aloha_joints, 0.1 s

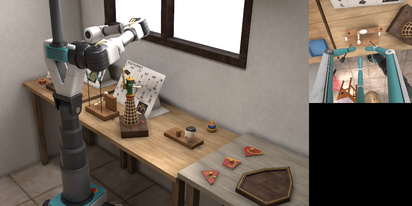R joints 102 3 -105 89 -78 77 47, 409 156 245, -1 -1 -100, -80 -60 1, 36, tips 0 -24 200, 21 12 199, -21 12 200. Torso joints 397. Base. Camera -1298 -1364 1104, 77 48 -42, 53 -85 0
[1.788, 0.045, -1.828, 1.560, -1.359, 1.342, 0.823, 0.20, 0.000, -0.024, 0.200, 0.021, 0.012, 0.199, -0.021, 0.012, 0.200, 0.397, 0.000, 0.000, 0.000]

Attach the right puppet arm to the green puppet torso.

[1.703, 0.001, -1.898, 1.525, -1.435, 1.257, 0.955, 0.20, 0.000, -0.024, 0.200, 0.020, 0.012, 0.200, -0.021, 0.012, 0.200, 0.397, 0.000, 0.000, 0.000]
